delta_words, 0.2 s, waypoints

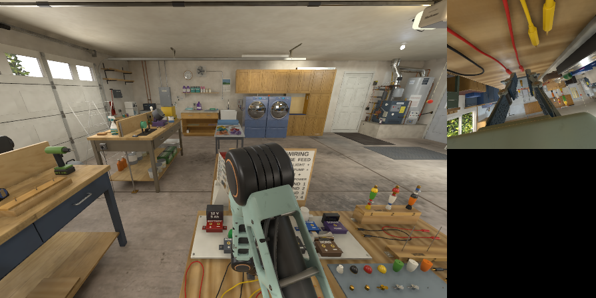R 273 637 371, 78 62 10, -14 1 99, 24. Base. Camera 684, 0 34 94, 100 0 0

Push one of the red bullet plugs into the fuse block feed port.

R right 17 down 11 away 4 ccw 1 B500500500
